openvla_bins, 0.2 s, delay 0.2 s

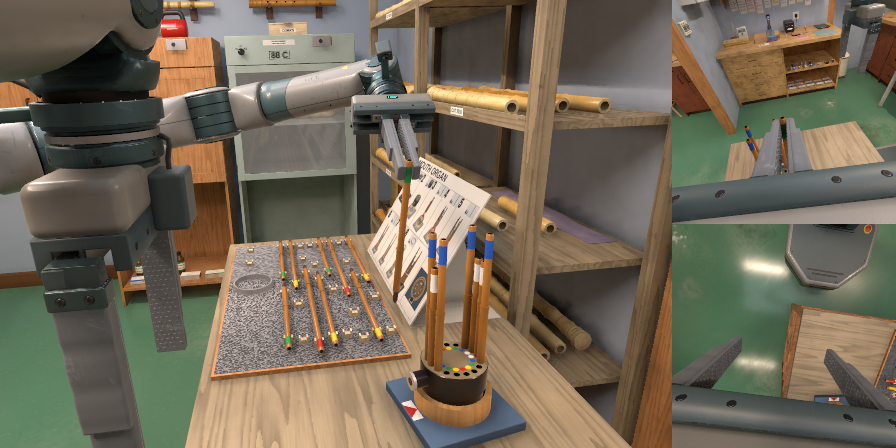R -133 118 331, 3 95 31, -14 -31 94, 128. L 101 -79 651, 7 71 -70, -100 4 -6, 9. Base. Camera 489, -3 -95 -31

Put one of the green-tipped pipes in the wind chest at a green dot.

128 128 128 128 128 128 255 142 130 114 112 130 126 0 128 128 128
